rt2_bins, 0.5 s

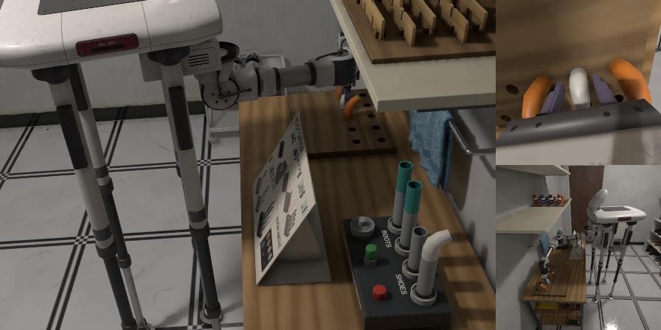R 753 327 63, 0 -1 -100, 20 98 -1, 53. Base. Camera 47 -1393 1091, 15 80 -58, 97 -23 -7

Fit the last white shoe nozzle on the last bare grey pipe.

0 128 128 117 128 128 128 203 128 128 128
